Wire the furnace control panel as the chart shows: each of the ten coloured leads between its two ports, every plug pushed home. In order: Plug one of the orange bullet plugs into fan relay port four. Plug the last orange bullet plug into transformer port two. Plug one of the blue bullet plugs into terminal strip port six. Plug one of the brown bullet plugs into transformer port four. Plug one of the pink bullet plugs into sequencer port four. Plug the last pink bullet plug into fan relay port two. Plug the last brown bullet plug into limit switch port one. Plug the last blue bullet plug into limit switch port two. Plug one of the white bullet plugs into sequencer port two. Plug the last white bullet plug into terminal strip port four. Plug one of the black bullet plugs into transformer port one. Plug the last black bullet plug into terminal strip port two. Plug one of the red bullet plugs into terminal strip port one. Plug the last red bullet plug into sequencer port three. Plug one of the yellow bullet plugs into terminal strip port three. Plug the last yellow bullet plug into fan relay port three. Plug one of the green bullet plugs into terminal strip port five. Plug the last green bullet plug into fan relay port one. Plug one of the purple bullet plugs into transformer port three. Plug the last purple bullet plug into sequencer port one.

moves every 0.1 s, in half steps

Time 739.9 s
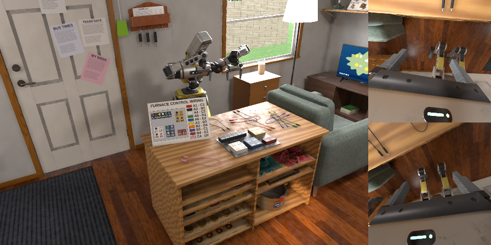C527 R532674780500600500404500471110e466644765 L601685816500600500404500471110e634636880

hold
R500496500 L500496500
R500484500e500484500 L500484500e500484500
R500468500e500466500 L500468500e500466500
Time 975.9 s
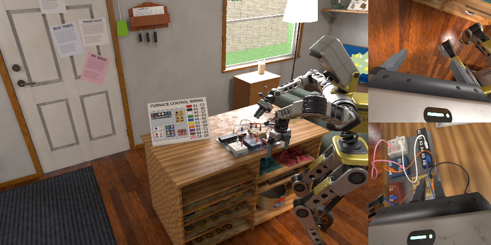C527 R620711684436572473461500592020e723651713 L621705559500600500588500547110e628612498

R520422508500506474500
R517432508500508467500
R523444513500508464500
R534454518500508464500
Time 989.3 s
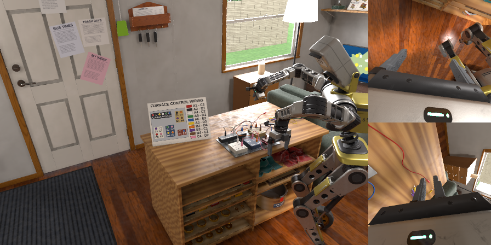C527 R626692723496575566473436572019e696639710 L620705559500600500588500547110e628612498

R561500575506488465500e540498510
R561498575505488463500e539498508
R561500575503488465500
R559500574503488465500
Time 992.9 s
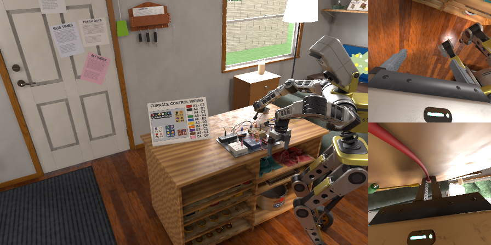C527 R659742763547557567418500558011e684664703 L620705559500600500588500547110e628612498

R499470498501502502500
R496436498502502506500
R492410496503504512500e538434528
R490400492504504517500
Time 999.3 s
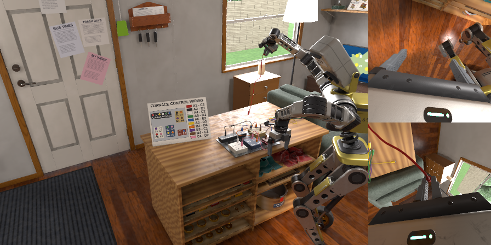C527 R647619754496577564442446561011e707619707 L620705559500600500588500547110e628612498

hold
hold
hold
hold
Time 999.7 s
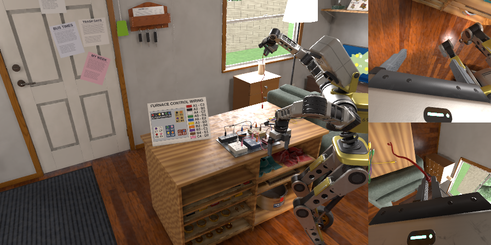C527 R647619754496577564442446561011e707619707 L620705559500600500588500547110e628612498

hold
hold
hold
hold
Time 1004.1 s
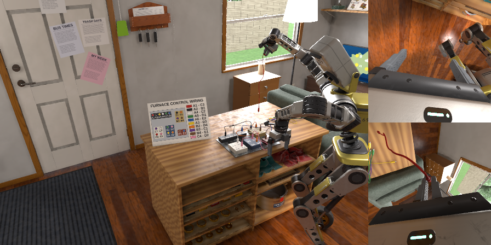C527 R647619754496577564442446561011e707619707 L620705559500600500588500547110e628612498

hold
hold
hold
R491524494498498504500
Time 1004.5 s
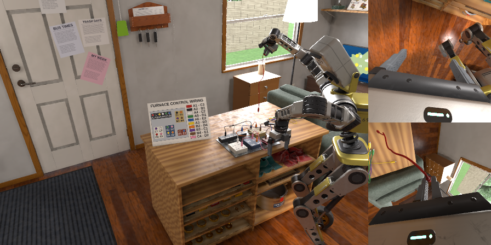C527 R647619753496577564442446561011e707619707 L620705559500600500588500547110e628612498

R482550488497498507500
R477576484493496512500
R472590475489494517500
R465592468486494519500
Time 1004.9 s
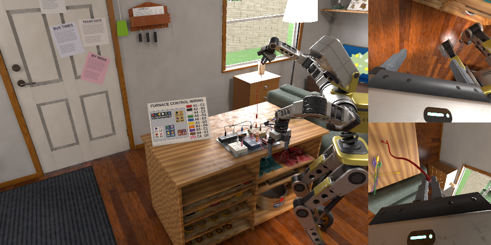C527 R641636749486579560445444562011e711627710 L621705559500600500588500547110e628612498

R457588461484494520500
R448576450484492520500
R438564443484492520500e497510502
R432554437483492518500
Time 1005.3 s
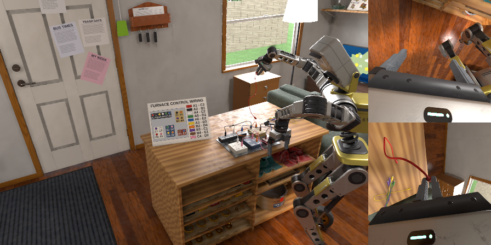C527 R629652738472582549450443566011e713633712 L621705559500600500588500547110e628612498

R431548435482492517500
R430546434481494515500
R429542432481494515500
R429540429481494515500
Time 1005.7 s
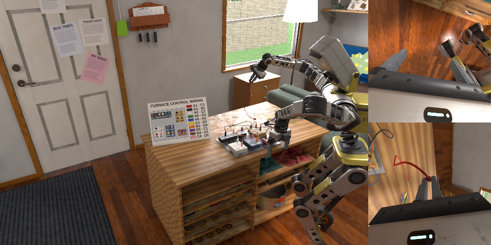C527 R616661725462584538453447570011e706633711 L620705559500600500588500547110e628612498

R429538429480494513500e460500493
R428536428480494513500e456498491
R428534428479494512500e455502489
R431536428479494512500e453504488
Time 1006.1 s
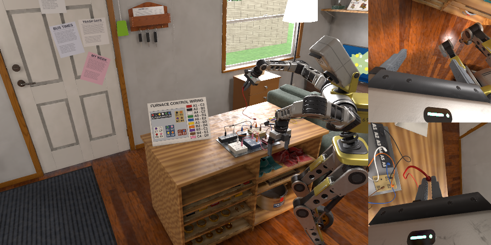C527 R599670707452585521454455577011e697634709 L621705559500600500588500547110e628612498

R434538429478496510500
R434540426477496508500
R434542426477496508500
R437544427477498508500
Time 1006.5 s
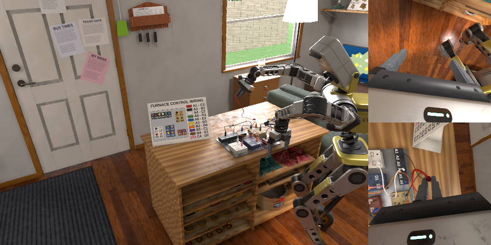C527 R585679691447584505455466583011e685636706 L620705559500600500588500547110e628612498

R440544427476498507500
R439544430476498504500
R439546430475500502500e445522467
R439548430477502501500
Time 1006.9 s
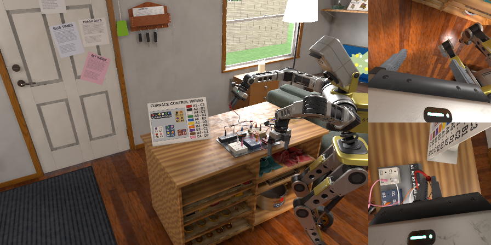C527 R572689676445583490455481587011e674642699 L620705559500600500588500547110e628612498

R440550432478504500500
R443556435479506497500
R448564439478506495500
R457574449483506497500
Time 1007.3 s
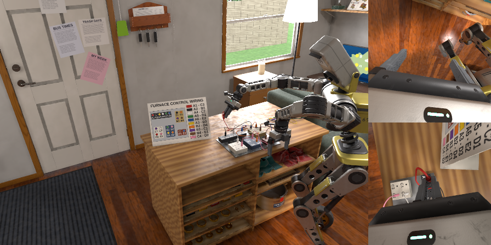C527 R560702662447582478458497591011e661650688 L620705559500600500588500547110e628612498

R466584463491504497500
R478592478
R491594489e485544467
R498576497
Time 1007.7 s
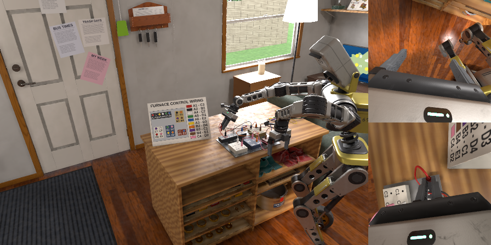C527 R556721657448582477459500591011e655661678 L620705559500600500588500547110e628612498

R500554500
R501534502
R501520502500502500500
R500512500
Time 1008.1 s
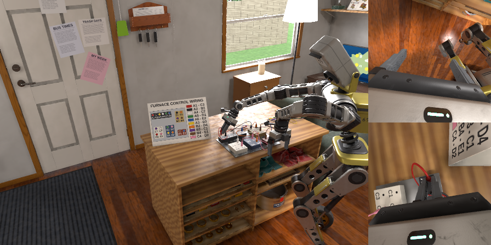C527 R556728657447582477460500592011e655665676 L621705559500600500588500547110e628612498

hold
hold
hold
R502508496
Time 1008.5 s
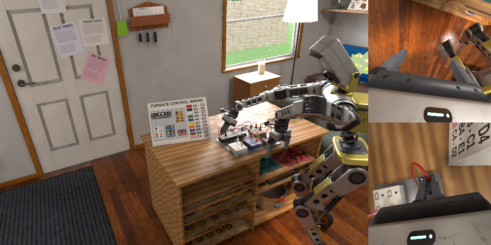C527 R556728657447582477460500592011e654665675 L621705559500600500588500547110e628612498

R501514494
R502518496
R502520499
R502524499
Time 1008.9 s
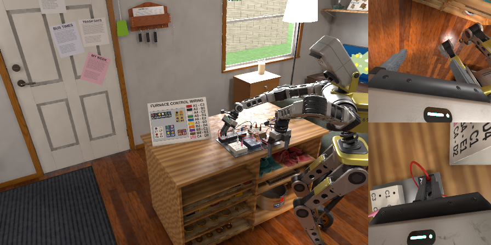C527 R556731657447582477460500592011e654667674 L621705559500600500588500547110e628612498

R502528496
R501534497
R501538497
R502534496
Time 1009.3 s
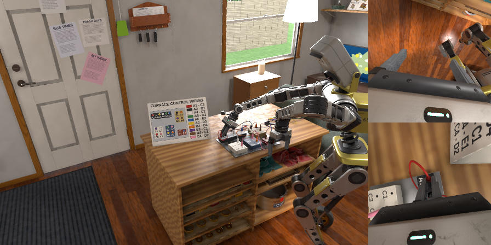C527 R556733657447581477460500592011e654668672 L621705559499600500588501547110e628612499

hold
R502522496
R502514496
R502512496
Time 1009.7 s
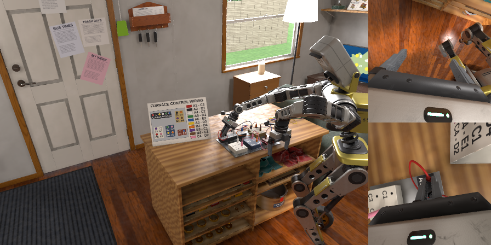C527 R556733657447582478460499592011e654668673 L621705559500600500588500547110e628612498

hold
hold
R500502500500500500500
hold
hold
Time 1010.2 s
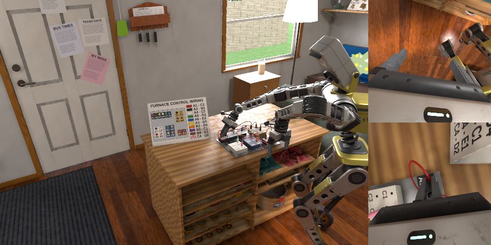C527 R556733657447582478460499592011e654668673 L620705559500600500588500547110e628612498

hold
R500500500
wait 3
R500500500500500500514
R500500500500500500509
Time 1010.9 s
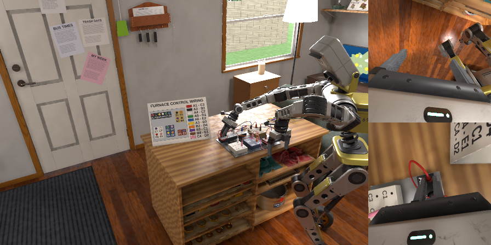C527 R556733657447582478460499592025e654668673 L620705559500600500588500547110e628612498

hold
hold
R503492501
R512464504
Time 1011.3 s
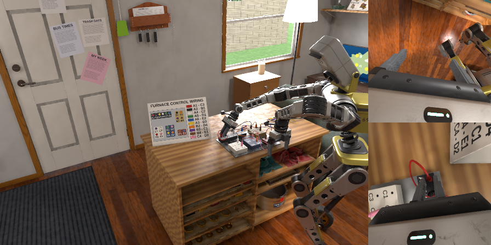C527 R556732657447582478460499592020e655668674 L620705559500600500588500547110e628612498

R521434506
R525410510
R528402513501498497500
R526404514502492492500e514446532
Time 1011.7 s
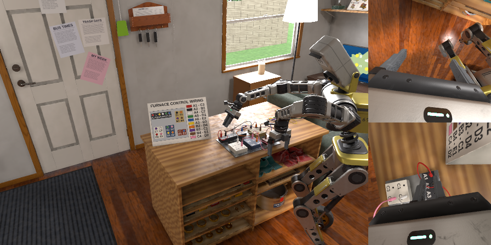C527 R562713660448582478460499591020e660659686 L621705559500600500588500547110e628612498

R523410513504488485500e501444512
R520418516510484479500
R523428521514480474500
R533444531516478473500
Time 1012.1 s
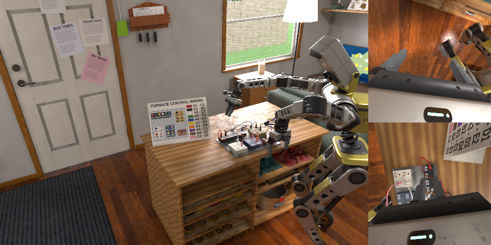C527 R567696664465591479448499585020e659647685 L620705559500600500588500547110e628612498

R542462542516476473500
R549480552518478473500
R551492555520478475500
R552498557520478475500
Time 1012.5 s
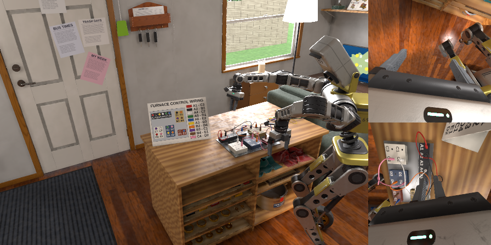C527 R578692675485598488434499575020e658642684 L620705559500600500588500547110e628612498

R552500557521478477500
R552502557522478478500e508482509
R552500557522478478500
R554500556524480479500
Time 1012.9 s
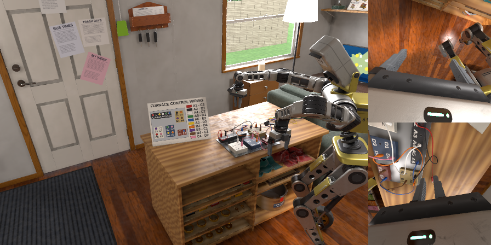C527 R589692687502600503423500563020e659639686 L620705559500600500588500547110e628612498

R554502556526480481500
R552504557526478481500
R551510555524478482500
R548524550525478483500
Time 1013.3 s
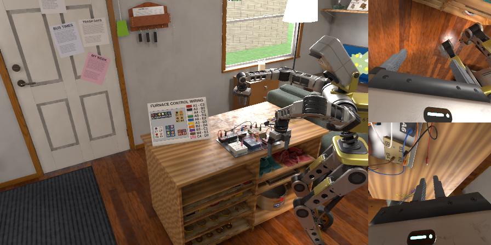C527 R600693699513596523413500550020e664638691 L620705559500600500588500547110e628612498

R540540543528478484500
R530558531529478486500e507510507
R518570519528478488538
R510574512528478488500
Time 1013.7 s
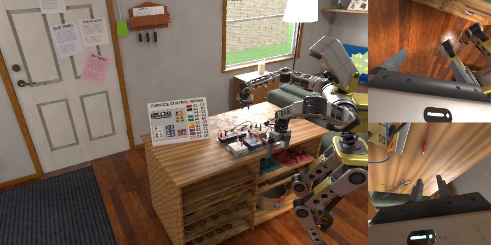C527 R605706706516587546406499535050e666641693 L621705559500600500588500547110e628612498

R508576509527480490500
R506580506526482492500
R504580502523484495500
R500572500512490497500
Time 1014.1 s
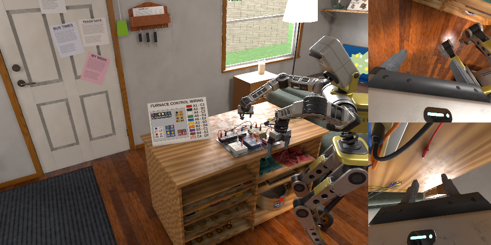C527 R607723707514577562403500522058e662649690 L620705559500600500588500547110e628612498

R500558500
R501540502
R500524500
R500510500
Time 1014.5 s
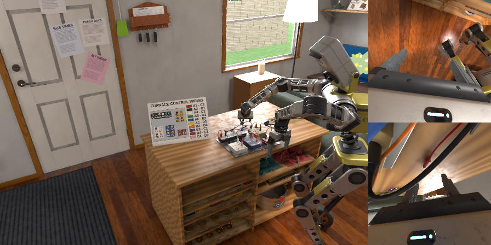C527 R607731707514577563402500522058e661655687 L620705559500600500588500547110e628612498

R500504500
hold
hold
R500502500500500500485
R501518502500498500500
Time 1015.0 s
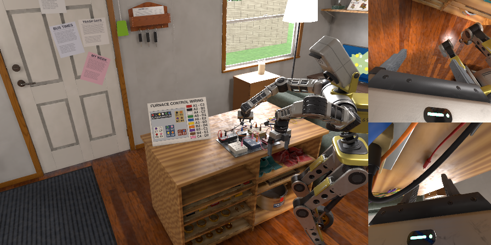C527 R607731707514577563402500522052e661655687 L620705559500600500588500547110e628612498

R501536502500496500500e497512492
R502542503500494500500
R499538503
R501530502500496500500
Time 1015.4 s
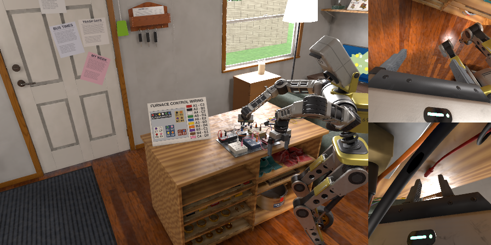C527 R607739708512577563402500519043e660659686 L620705559500600500588500547110e628612498

R500520500
R500512500
R498506501
R500502500
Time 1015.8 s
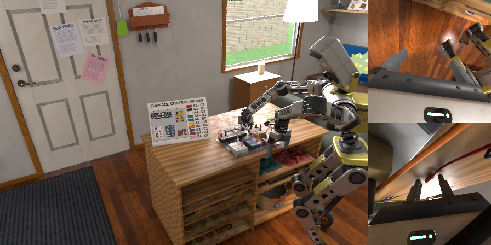C527 R607742708511577563402500518043e660661685 L620705559500600500588500547110e628612498

hold
hold
R500500500500500500460
R500500500500500500460
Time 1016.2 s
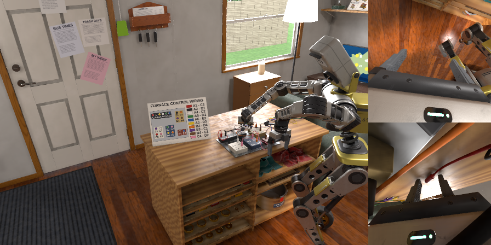C527 R607743707511577563402500518031e660661685 L620705559500600500588500547110e628612498

R500500500500500500469
R500502500
hold
hold
R500502500500500500515
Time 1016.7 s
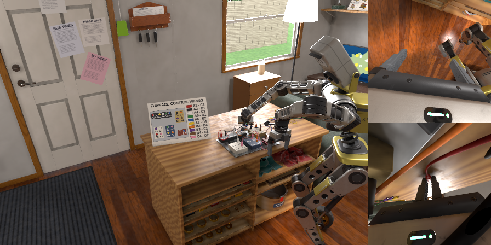C527 R607742708511577563402500518011e660661685 L621705559500600500588500547110e628612498

R500502500500500500506
hold
hold
R499500498
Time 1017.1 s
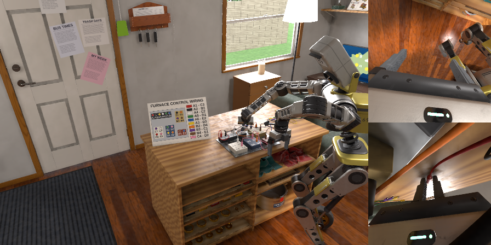C527 R607743708511577563402500518017e660661685 L621705559500600500588500547110e628612498

R498500494
R499500491500500500483
hold
hold
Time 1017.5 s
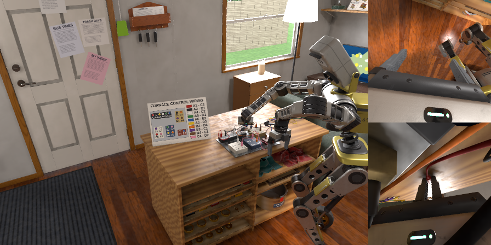C527 R607743706511577563402500518011e660661684 L620705559500600500588500547110e628612498

hold
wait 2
R500470500
R499436498
R500412500498504501500
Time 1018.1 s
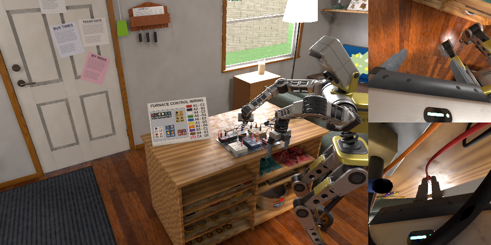C527 R606734706511577563402500518010e661657687 L620705559500600500588500547110e628612498

R500408500496508501500e512446521
R499414498489516502500e510450515
R499426496482524505500e508462512
R497434495478530507500
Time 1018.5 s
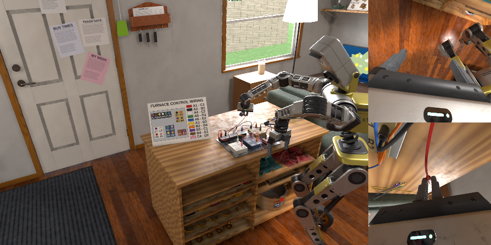C527 R606716705517583553405499531010e663647691 L620705559500600500588500547110e628612498

R497438495478530507500
R497438492479530509500
R495436489479530512500
R492440481479530512500
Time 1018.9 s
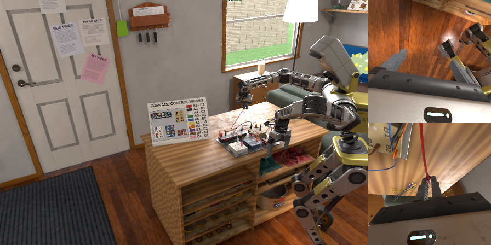C527 R606704704520591537413499550010e665642692 L620705559500600500588500547110e628612498

R491444475482530512500
R487452463483530514500
R482462454483530514500e498480494
R479476447484528515500
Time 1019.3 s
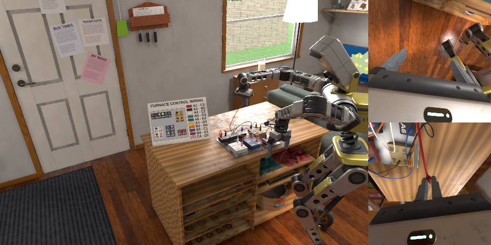C527 R603694696517597519427500568011e665638692 L621705559500600500588500547110e628612498

R477488441485528517500
R477496441483530518500
R477500441483530518500
R477500441486530519500
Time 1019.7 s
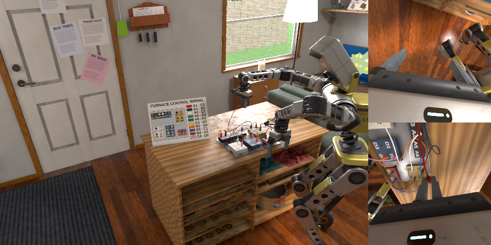C527 R597692682505600504446500584011e665638692 L620705559500600500588500547110e628612498

R476500439489530519500
R476500439490530521500
R478500438490528521500e506500506
R478500438491528523500e502498503
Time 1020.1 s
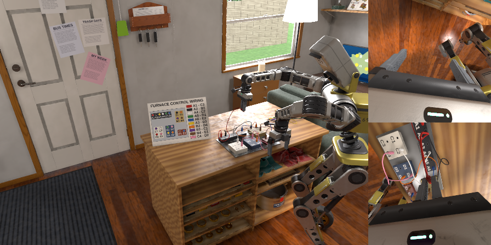C527 R593692668490599497465499594011e666639693 L620705559500600500588500547110e628612498

R476500439494530523500e504498502
R477500441494530523500
R477498441494530523500
R476500439495530522500
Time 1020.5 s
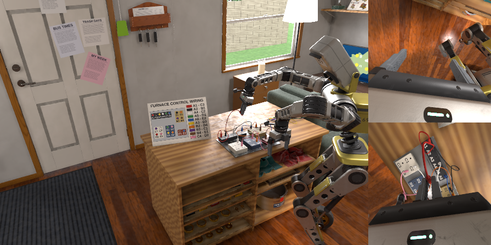C527 R588692655472596497488499599011e666639693 L621705559500600500588500547110e628612498

R476500439498530523500
R476500439499530524500
R479500439499528524500
R479500439501528523500e471492467
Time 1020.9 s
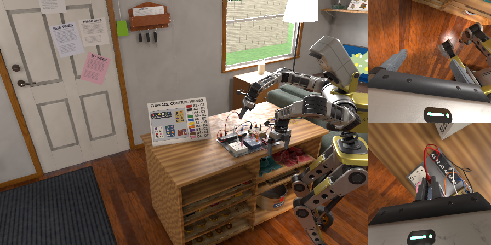C527 R583692642456590504509500600011e662639688 L620705559500600500588500547110e628612498

R476502439503530522500
R476504439505530523500
R479514442505530523500
R479524447505530523500
